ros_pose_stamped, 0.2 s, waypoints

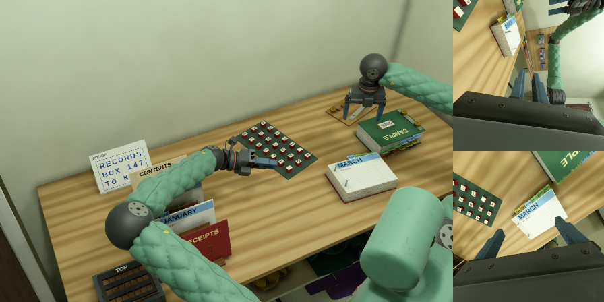R 550 -571 258, 0 0 -100, -75 -66 0, 102. L 642 -219 197, -63 -75 -19, -40 10 91, 15. Base. Camera -101 680 1388, 52 -49 -70, -68 -73 -1
right_pose: {position: {x: 0.5497, y: -0.5707, z: 0.2580}, orientation: {x: -0.912, y: 0.410, z: 0.000, w: 0.002}}
right_gripper: {position: 0.1023}
left_pose: {position: {x: 0.6421, y: -0.2188, z: 0.1972}, orientation: {x: 0.664, y: -0.395, z: -0.100, w: 0.627}}
left_gripper: {position: 0.0152}
base: {forward: 0.0000, left: 0.0000, turn_left: 0.000}

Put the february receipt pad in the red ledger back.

right_pose: {position: {x: 0.5501, y: -0.5711, z: 0.2582}, orientation: {x: -0.912, y: 0.409, z: 0.000, w: 0.002}}
left_pose: {position: {x: 0.6844, y: -0.1303, z: 0.2301}, orientation: {x: 0.648, y: -0.450, z: -0.028, w: 0.614}}
base: {forward: 0.0003, left: 0.0001, turn_left: 0.001}
